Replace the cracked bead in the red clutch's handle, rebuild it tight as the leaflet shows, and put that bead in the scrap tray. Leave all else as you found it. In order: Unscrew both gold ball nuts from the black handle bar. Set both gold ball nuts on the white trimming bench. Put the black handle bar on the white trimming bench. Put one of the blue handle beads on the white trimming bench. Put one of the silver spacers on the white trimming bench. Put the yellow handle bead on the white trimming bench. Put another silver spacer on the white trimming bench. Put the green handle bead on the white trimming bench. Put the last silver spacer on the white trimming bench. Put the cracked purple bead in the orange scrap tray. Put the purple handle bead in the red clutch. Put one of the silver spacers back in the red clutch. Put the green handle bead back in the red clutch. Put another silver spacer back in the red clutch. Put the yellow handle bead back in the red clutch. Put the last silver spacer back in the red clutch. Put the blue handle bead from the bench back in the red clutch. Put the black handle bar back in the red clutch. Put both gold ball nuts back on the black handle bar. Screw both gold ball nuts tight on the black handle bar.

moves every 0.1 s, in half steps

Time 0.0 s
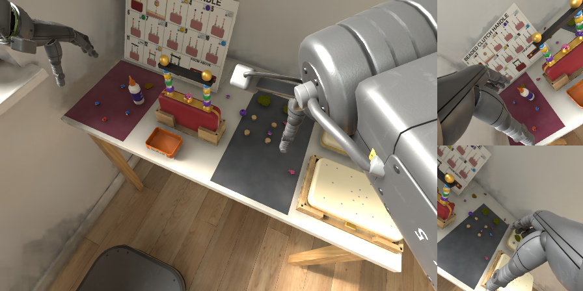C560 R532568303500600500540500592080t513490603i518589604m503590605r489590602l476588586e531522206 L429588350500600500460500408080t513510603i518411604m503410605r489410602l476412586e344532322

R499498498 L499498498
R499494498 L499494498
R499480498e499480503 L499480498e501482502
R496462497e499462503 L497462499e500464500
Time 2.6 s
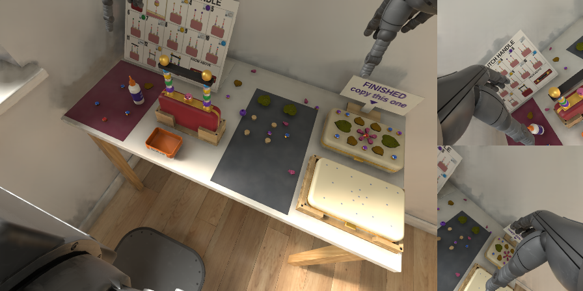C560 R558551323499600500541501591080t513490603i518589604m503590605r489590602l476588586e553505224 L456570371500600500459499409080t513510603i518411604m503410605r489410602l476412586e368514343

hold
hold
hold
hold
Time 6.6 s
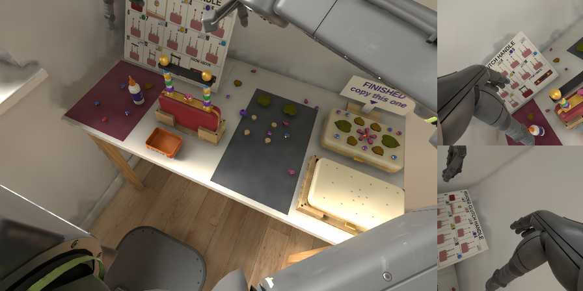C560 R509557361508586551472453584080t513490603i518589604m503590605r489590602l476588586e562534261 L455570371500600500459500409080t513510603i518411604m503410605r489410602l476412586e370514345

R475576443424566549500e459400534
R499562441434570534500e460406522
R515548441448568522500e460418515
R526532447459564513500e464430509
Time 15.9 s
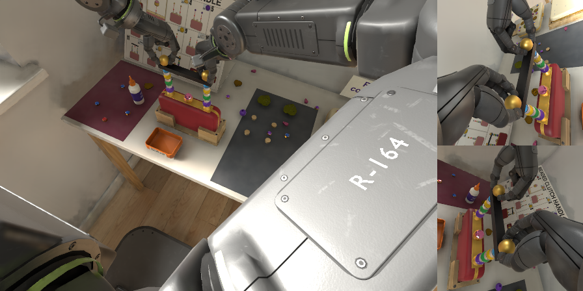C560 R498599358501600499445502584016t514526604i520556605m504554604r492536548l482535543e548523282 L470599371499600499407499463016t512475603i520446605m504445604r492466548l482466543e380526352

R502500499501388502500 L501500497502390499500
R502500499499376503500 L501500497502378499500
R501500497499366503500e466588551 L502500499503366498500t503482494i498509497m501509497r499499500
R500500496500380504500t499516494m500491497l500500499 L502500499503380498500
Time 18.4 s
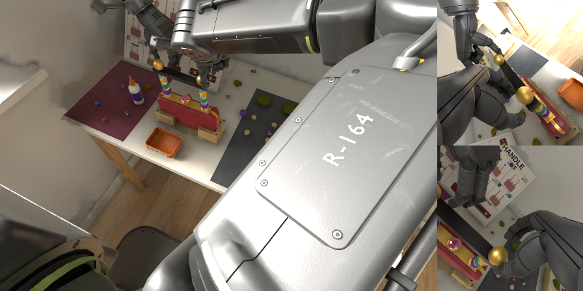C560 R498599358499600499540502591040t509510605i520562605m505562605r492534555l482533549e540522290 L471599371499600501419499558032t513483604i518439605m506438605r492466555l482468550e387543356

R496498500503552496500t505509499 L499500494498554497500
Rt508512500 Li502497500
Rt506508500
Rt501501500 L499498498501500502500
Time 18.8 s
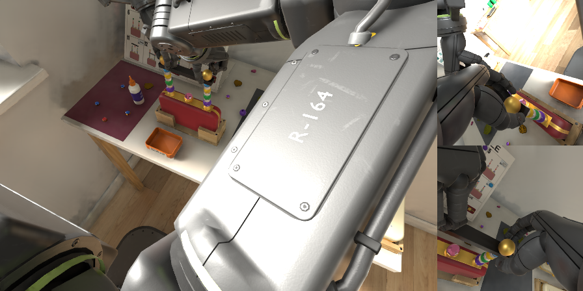C560 R498599358500600500560500580030t514519604i520562605m505562605r492534555l482533550e535521294 L470599371501600500434501576032t513483604i520438605m506438605r492466555l482468550e392545356

Rt499498500
R503498496
hold
R503498496
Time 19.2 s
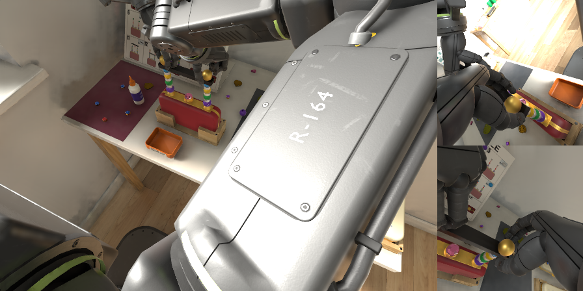C560 R498599358500600500560500580032t513517604i520562605m505562605r492534555l482533550e535521294 L471599371500600500434500575032t513483604i520438605m506438605r492466555l482468550e392545356

hold
hold
hold
Rt500502500i500497500m500497500 Lt500497500i500502500m500503500
R499498498500498500500t500504500i500495500m500495500 L501500497500498500500t500495500i500504500m500505500
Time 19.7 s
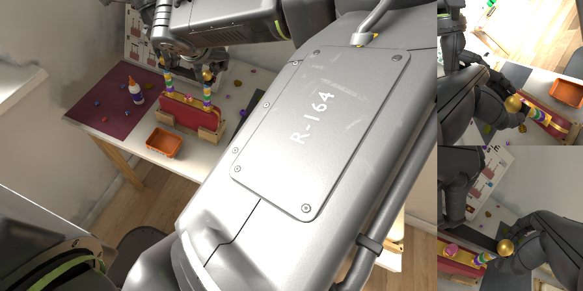C560 R498599358500600500560500580030t513518604i520561605m505561605r492534555l482533550e535521293 L470599371500600500434500575030t513482604i520439605m505440605r492466555l482468550e392545356

Ri500495500m500495500 Lm500505500
Rt500504500i500495500m500495500 L501500497500496500500t500496500i500504500m500505500
R501500497501498502500t500503500i500496500m500496500 L499498498t500496500i500504500m500504500
R501500497501496502500t500503500m500497500 Lt500501500i500504500
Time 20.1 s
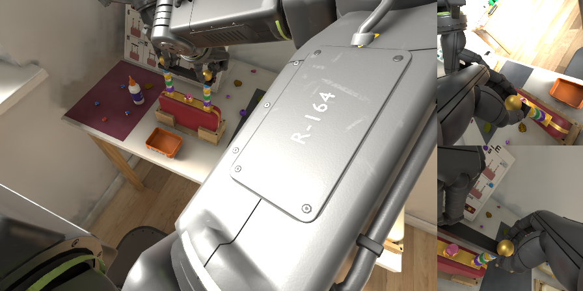C560 R498599358500600500559500581021t513522604i520556606m505555605r492534555l482533550e536521293 L470599371500600500433500574020t513478605i520444605m506445606r492466555l482468550e392545356

R501500497500496500500m500499499 L501498497500498500500t500497499i499500500m500502499
R499498498500488500500t500508498i500495498m500496498r500500499l501500499 L501498497501488502500t500491498i500502499m500505498r500500498l500499499
R499500498500450500500t501515495i499492497m500493497r500500497l501500498e526498477 L499500498501448502500t501485496i499504499m499507497l500500498e462484501
R501498497500406500500t501516495i499491497m500493497 L498498497503406501500t501485495i500505498r500500497
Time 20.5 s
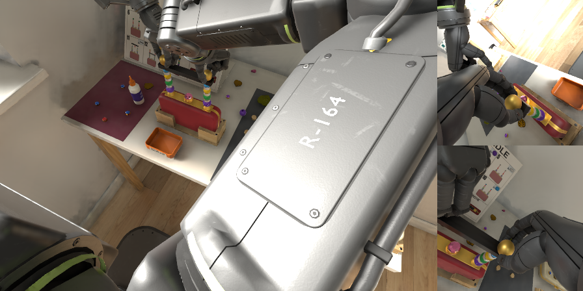C560 R498599358500600499545501590017t513524604i520555605m505553604r492534553l482533548e537521292 L471599371499600500421499562017t512476604i520445605m505446605r492466554l482467549e390544356

R500498496500376500500t501513496i499492498m500494498l500500498e559500445 L500498496502376499500t501488497i499505499l501500498e424448487
R501498493500368500500t502515496i499490498m500493498r500500498l500500498 L499498494501368497500t502486496i499506499m500507498r500500498l501500498
R502498495501376502500r500500498 L502496495500378496500t502484495i499507498m500508497r500500498
R502498499504388503500i498489497r500500498l500500498 L500498496500390496500r500500498l500500498
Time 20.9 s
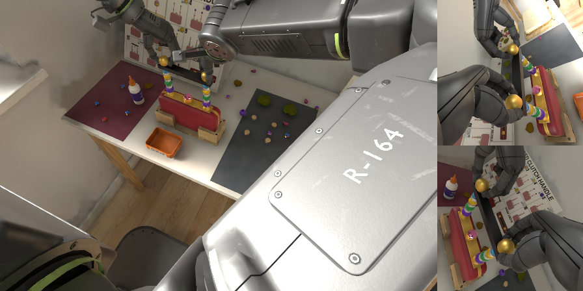C560 R498599358501600498471502596016t513526604i521556606m505554605r492534551l482533546e546521283 L470599371499600501400499492016t513476604i520446605m505448604r492466551l483467546e379533354

R503498501504398503500t501513496m500492497r500500498 L501498497499398498500r500500498l500500498e511448491
R503498501501396502500t501512496r500500498l500501498 L503498496499394498500m500506498r500500498
R502498499501386502500t500511496i499490497m500494497r499500498 L503498498499384498500
R501500497499374503500t499510497i499491497m499495498r499501498 L503498498502374499500r500499498l500499499
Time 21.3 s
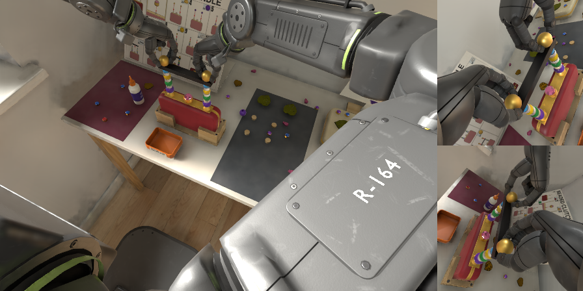C560 R498599359502600500420502560016t515525604i520556606m506553605r492534549l482534544e551533282 L470599371499600498425498434016t513475604i520445604m505447605r492467549l482467545e382526353

R503500496499364503500t498510497l500501499 L504496500503364498500e585502510
R502498495498382505500t499512496i498489497m500494498r500501499 L503496498504382500500
R499498494498424505500t499513496i498488497r500501499 L502496499504426500500
Rm500493497 Li498507498r500499499l500499499
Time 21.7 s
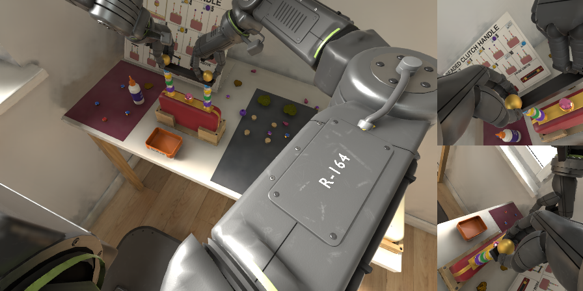C560 R498599359500600500400500505016t513525604i520555605m505553605r491535547l482535543e545546290 L471599371501600500473500404016t513476604i520445604m505447605r492466548l482466544e393526354

Rt501514496r500501499 L498500497501490502500
Rt502513496
Rt503512496i498490497
Rt503511497m501494498
Rt501506499i499495499m500497499 Lt501492498i500504499m500504499
R502498495499502498500t499500500i501500500m499500500 Lt501500500i501500500m500501500
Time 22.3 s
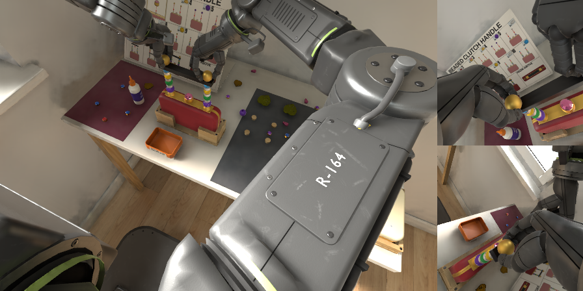C560 R498599359499600500400499501017t512525604i520555606m505553605r492536547l482535543e544546291 L471599371500600500477500403017t512476604i520445604m505447605r492465547l482465543e395526354

R502500495499530498500t500499500i500501500m500501500 L499500498498528501500t500501500i500499500m500499500
R503500496499576498500t500499500i500501500m500501500e537472459 L499500498498574501500t500501500i499498500m500498500e443500497
R502500495500612500500t500498500i500502500m500502500 L501500497500612500500t500502500i499498500m500497500
R500498496501626502500t500497500i500503500e535420448 L498498497499626498500t500503500i500497500m500497500
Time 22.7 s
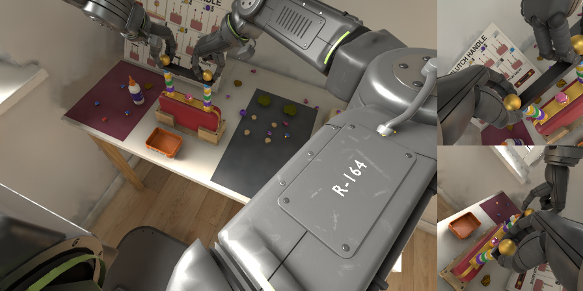C560 R499599359501600499403501526020t512523604i520557606m504556605r492536547l482535543e549542286 L471599371499600499455499411021t512477604i519443605m505445605r492465547l482465543e388526353

R497498495502624503500t501494500i500506499m500505499r500499503l500499502 L498496497499624498500t500505500i500495500m500493499r500501503l500500502
R498498497502614503500i499505499m501505499 L498496501501614497500i500495500m500494499l500501503
R497498495502602503500i499504499r500499506l500498505e472408499 L500496504502602495500t500503500l501502503
R496498493501596502500m501502500r500500504l500500503e482460505 L502496503500596496500i501498500m500499500r500500505l500501504
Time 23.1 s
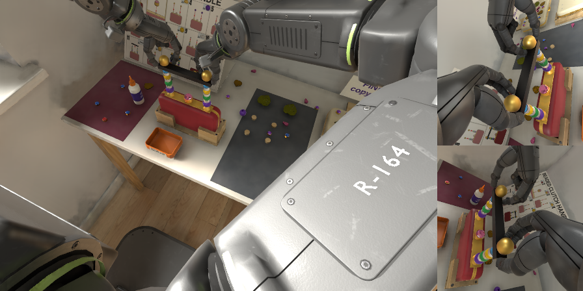C560 R499599358501600499444501583031t512518604i520563605m505561605r492535549l482534545e548524282 L470599370498600500407498463032t512482604i519437605m505437605r492466550l482466545e380527353

R495498496500604500500t500499500r500500502l500500503e486500517 L501496502498604497500m500501500
R497496499502618499500i500499501r500500502 L501496497499618498500i501500501l500500503
R498494501504632500500i501498501 L501498497498632497500r500500502
R497496499504640500500e428496568 L500498496498640497500
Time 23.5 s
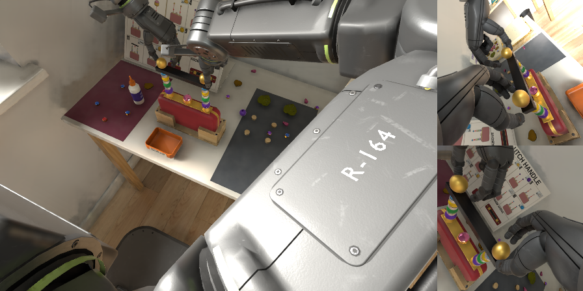C560 R498599358499600498514502599035t511515604i520563605m505562605r492534554l481534548e545524286 L471599372498600501406498534034t512483604i519435606m505438605r492466555l482467549e382540355

R497494499503612498500i500499500r500500501l501500501 L501498493498612497500
R497496499503566496500t503506501 L498500492498568497500i502500500
Rt506509501 L498500492
Rt509511500r500499501l500499501 Li503496500
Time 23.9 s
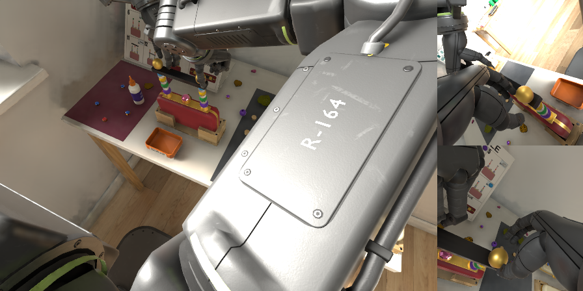C560 R499599358499600500559500581036t509514605i520562605m505562605r492534555l482534549e537523293 L471599371501600499434501575032t512483604i520438605m505438605r492466555l482467550e392546356

Rt505506500 Li501500500
Rt501500500 Li499501500
Rt499498500
hold
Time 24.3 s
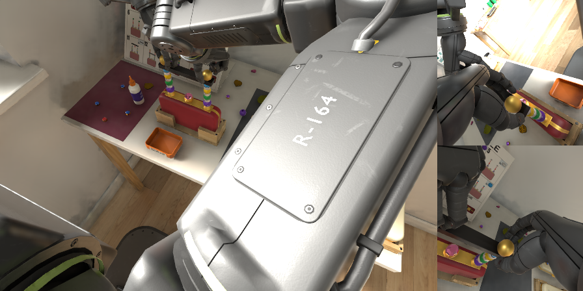C560 R498599358500600500560500580031t514518605i520562605m505562605r492533556l482533550e536523293 L471599371500600500434501575032t512483604i520438605m505438605r492466555l482467550e392546356

R498498497t499499500
hold
hold
R499500498
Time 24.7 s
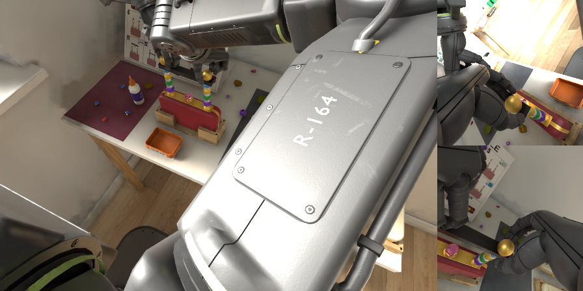C560 R498599358500600500560500580033t513517605i520562605m505562605r492533556l482533550e536523293 L471599371500600500434500575032t512483604i520438605m505438605r492466555l482467550e392546356

hold
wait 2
Rt500505500i500496500m500497501 Lt500497500i500504500m500503500
R501498497500498500500t500506500i500495500m500496501 L499500498501498502500t500496500i500505500m500504500
Ri500495500m500495500 Lt500496500i500505500
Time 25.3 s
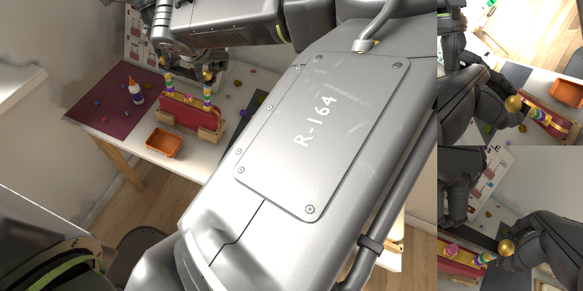C560 R498599358500600500559500580025t513521605i520558605m505559606r492533556l482533550e536523293 L471599371500600500434500575026t512480604i520442605m505441605r492466555l482467550e392546356

Rt499505500i500495500m500494500 L499498498501496502500t500496500i500505500m500504500
R499498498500498500500t500502499i500499499m500498499 L501498497t500496501i500504500m500504501
R499498498500496500500t500508498i500496499m500497499r500500499l500500499 L501498497500496500500m500504501
Rt501514496i499493498m500495498r500500497l501500498 Lt501497499i500502499m500500499
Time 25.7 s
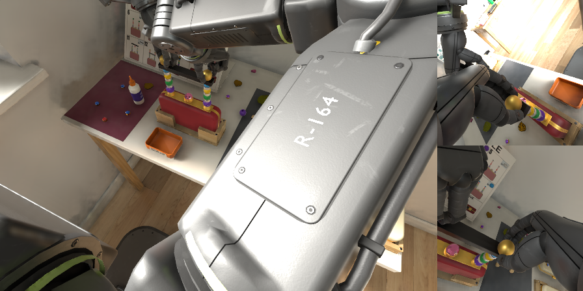C560 R498599358500600500558500581020t513524604i520557605m505556605r492533555l482533550e536523293 L471599371499600500433500574020t512478605i520445606m505445606r492466555l482467550e392546356

R501498497500488500500t501515495m500495498 L501498497500490500500t501492497i500504498m500502498r500500498l500500499
R501498497500450500500t502515495i499492498m500494498l501500498e528496476 L499500498502450499500t501491497l501500498e461488496
R501498497500406500500i499491498r500500498l500500498 L499498498502406499500t501489497i499505499m500503499r500500497
R502498495501376502500t501512496i499492498r500500498e559500442 L500498496502376499500m500504499l501500498e420450487
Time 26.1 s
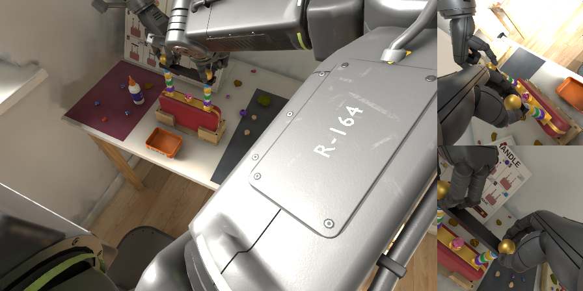C560 R498599358500600499528501596017t513526604i520556605m505555605r492533552l482533547e540522290 L471599372498600501412498547017t512476604i520446605m505445604r492466553l483467548e387544356

R501500493499368503500t501515496i499491498m500493498r500500498l500500498 L499496494501368497500t503487496i499507498m500505498r500500498l500500498
R502498495501374502500t501515495i499490497r500500498 L500496496500376496500t503485495i499508498m500506498r500500498l500500498
R503498501503386501500m500493497r500500498l501501498e530526476 L500498496498388497500m500505498r499500498l500500498
R504498503504394503500i498489497m499492497r500500498 L501498497498394497500t502484495i498509498m500506498r499500498
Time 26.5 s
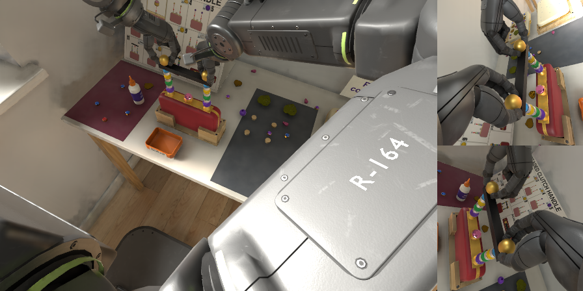C560 R498599358501600499457502590016t513526604i521556605m505555605r492533550l483533545e548523282 L470599371499600500403499476016t512475604i521447605m505446604r492466550l482467545e379531353

R503498501501392502500 L502498495499392498500r500500498l500500498
R502498499501384502500t501515495i498490497r500501499l500500499 L503498496500382500500
R501498497499372503500 L503498498502372499500
R501498497500362504500e456582561 L502498499502362499500t504485496r500499499l500499499
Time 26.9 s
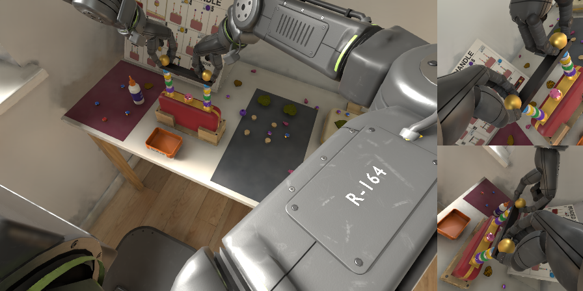C560 R499599359502600499409502542016t514527604i520557605m504554604r492534548l482534544e550539284 L471599371500600498441499419016t511475604i521447605m505446604r492466549l482467544e385526353

R498498497498386505500 L502496499504386500500
R497498495500430504500t499514495m501493497r499501499l500501499 L501498497503430501500
L501498497
R499498494500492500500t499512497i498490498m501495498 L500498496t504486496i498507498m500504499r499499499l500499500
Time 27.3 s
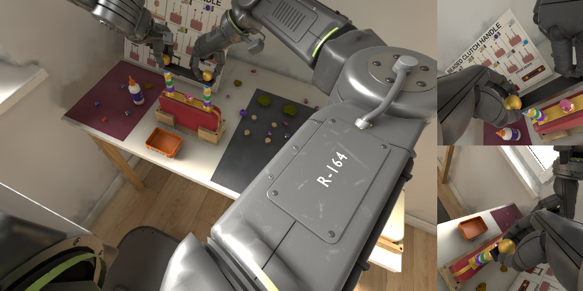C560 R498599359500600500400500502016t513526604i520556605m505554605r491535548l482535543e544546291 L471599371501600500477500403016t511476604i521447605m505446604r492465548l482466543e394526354

Rt500514495i498490497m500493497r500501499 Lt505488497
Lt504493498i498504498m500501499
Rt502514495i499491497l500501500 Li499504499
Rt501507498i500496499m500497499 Lt501497500i500502500m500501500
R500498496500502500500t500500501i500500501m500501500l500499500 L501498497500502500500t499500500i501500500m500500501
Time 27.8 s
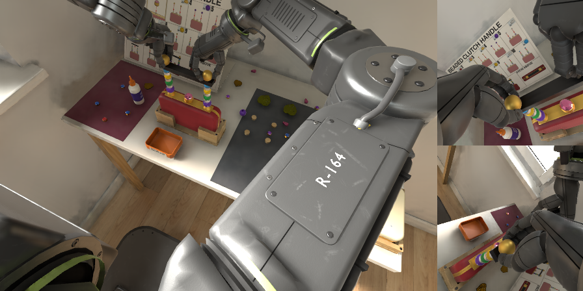C560 R498599359500600500400500501017t512526604i520556605m505554604r492536547l482535543e544546291 L471599371500600500478500403018t512477604i520446606m505446604r491465547l482465543e395526354

R500498496500532500500t500499500i500501500r500499500l500499500 L501498497500532500500t499500500i500499500m500499500e477498499
R501500497500580500500t500498500i499501500m500502500 L501500497500578500500t500501500i500498500m500498500
R500498496500614500500t500498500i499502500m500502500e547450444 L498500497500614500500t500502500i500498500m500498500e428502494
R500498496501628502500t500497500i500503500m500503500 L496498497500626500500t500503500i500497500m500497500
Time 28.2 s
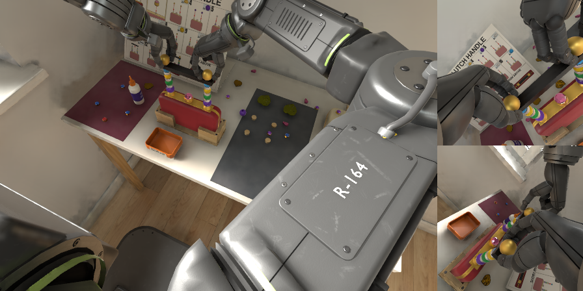C560 R499599359501600499407502537022t512523604i520558606m505558605r492535547l481534543e549542285 L471599371499600499445499416022t512478605i521444606m505443605r491465547l482465543e388526353

R499498494503624501500t500494500i500506500m500505500r500499502l501499502 L495498498500624500500t500505500i500493500m500494500r500501503l500500501
R498498497504614503500i500506499r500499505l501499505 L498496501501614497500t501504500i499494500m500494500l500502504
R497498495502604503500m500502500l500500504 L502496503500606496500i499496499m500497500r501502504l500501503
R495498496501602502500i500503500l500500502 L502498503500604496500r500501505
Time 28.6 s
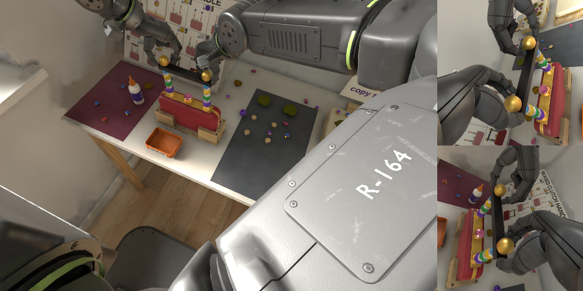C560 R499599358501600499453501588032t512518604i520564605m505563605r492534551l482533547e549525282 L470599371498600500404498471033t512483605i520437605m505437605r491466551l481467546e380527353

R496498497501612502500t501499500i500501500r500501503l500500501 L501498502500612496500m500501500r500500504l501501503
R497496499503624501500i500498500r500501503l500500501 L499498498498624497500i500501500
R498496501504636500500i500497500r500500502l500500501e446500555 L499498498498636497500i501502500r500500502
R498494501503636498500r500500502l500500501 L500498496498636497500r500500501l500500501
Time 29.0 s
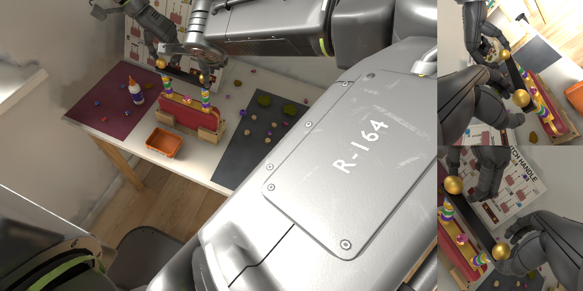C560 R498599358499600499521502598036t512514605i520563605m505562605r492534554l482534548e543522287 L471599372498600501408498540033t513483605i519436605m505438605r492466555l482467549e384541355

R496494500503598498500l500500501 L501498493498600497500i502503500l500500501
R495496498501554497500t503507500r500500501
Rt503506500l501499501 L497498495500518500500
Rt501502500l501499501
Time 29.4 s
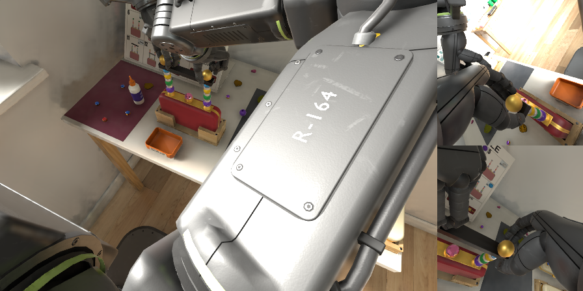C560 R498598358500600500560500580032t513517605i520562605m505562605r492534556l482533549e536522293 L471599371500600500434501575032t513483605i520439605m505438605r492466555l482467550e392546356

R501500497500500500500t500499500 Li499499500
Rt500499500
hold
hold
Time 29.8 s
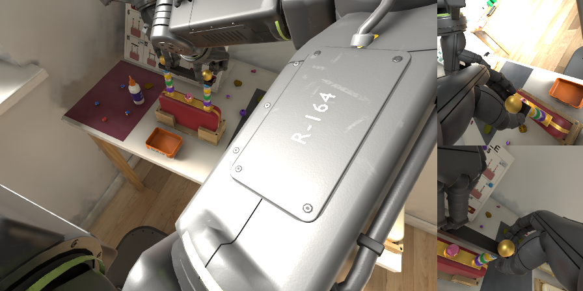C560 R498599358500600500560500580033t513517604i520562605m505562605r492534556l482533550e536522293 L471599371500600500434500575032t513483605i520438605m505438605r492466555l482467550e393546356

hold
hold
R498498497
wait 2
Rt500505500i500496500m500496500 Lt500495500i500504500m500504500
R501498497500498500500 L499500498
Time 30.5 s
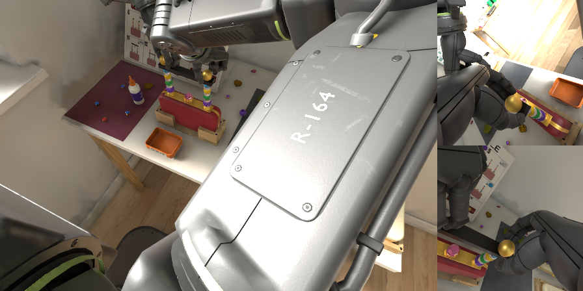C560 R498599358500600500560500580031t513518605i520561605m505561605r492534556l482533550e536522293 L471599371500600500434500575031t513482605i520439605m505439605r492466555l482467550e393546356

Rt500505500i500496500m500496500 L499500498500498500500t500495500i500504500m500504500
R501498497500498500500t500504500i500496500m500496500 Lt500495500i500504500m500504500
R499500498500498500500t500504500i500496500m500496500 L501498497500496500500i500504500m500504500
R499500498500496500500t500501500i500498500m500499500 Lt500499500i501500500m501500500
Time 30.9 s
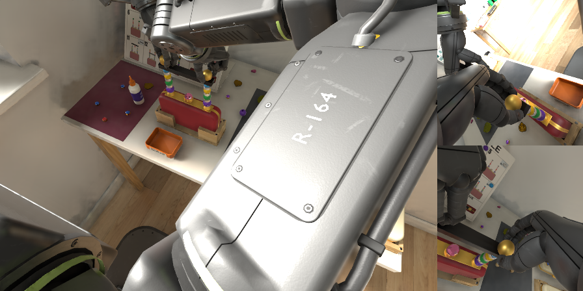C560 R498599358500600500559500581021t513523605i520556605m505556605r492534556l482533550e536522293 L471599371500600500433500574020t513477605i520444605m505444605r492466555l482467550e392546356

Rt500506498m500499499r500500499 L501498497500496500500t500495498i500501499m500501499
R501498497500488500500t501512496i499495498m500496498r500500497l500500498 L501498497500490500500t501488496i499504499m500504498r500500498l500499498
R501498497500450500500t502517495i499493498m500494498e526498477 L501500497501450502500t502482494i499507498m500507497l501500498e464484497
R501498497500406500500t502515495m500494498l501500498 L501498497503406501500r500500497l501500498
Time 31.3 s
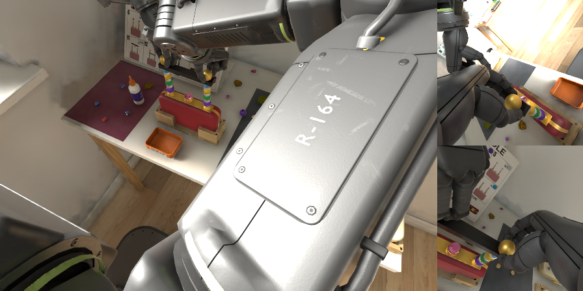C560 R498599358500600499555501584018t513525604i520556605m505555604r492534554l482533549e537522292 L471599372500600500430500571018t512476604i520445605m505445604r492466554l482467549e390545356

R502498495500376500500t502516495i499492498m500493498r500500498l501500498e559500445 L500498496503376501500i499507498m500507498l501500498e423446488
R502498495501368502500i499491498r500500498 L501496493501368497500r500500498e443422484
R503498496501376502500r500500498l500500498 L502496495500376496500r500500498l500500498e478396480
R503498501504388503500t501514495r500500498l500500498e532528475 L500496496500390496500r500500498l500500498e504406482
